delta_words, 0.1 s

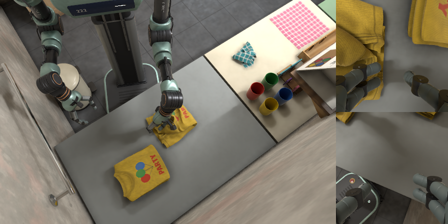R -350 1076 365, 41 88 -24, -50 0 -87, 59, tips 0 -39 145, 12 38 147, -12 38 147. L -51 1129 313, -32 92 -25, -73 -40 -55, 31, tips 0 25 146, 12 -23 146, -12 -24 146. Base. Camera 1197, 1 94 33, 100 -1 0

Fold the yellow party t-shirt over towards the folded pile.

R right 0 open 1t500500500i500500500m500500500 L right 6 up 18 near 1 cw 2 open 9t500504500i500496501m500496501 B500500500
